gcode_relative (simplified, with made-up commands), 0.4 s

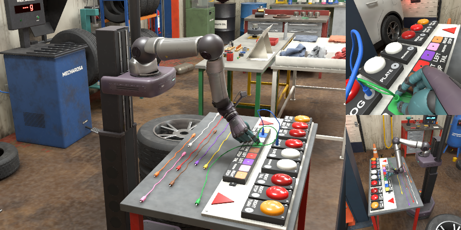R 552 49 55, 66 22 -72, 27 -96 -5, 0, tips 11 37 124, 24 54 126, 7 45 63, -10 43 56, -22 42 51. Base. Camera 876 -1641 764, -37 87 -33, 92 38 -2

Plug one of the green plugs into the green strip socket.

G91 G1 X0.0 Y0.3 Z0.0
M100 (thumb) 3.3 2.6 -1.1
M100 (index) 0.4 -2.1 -1.7
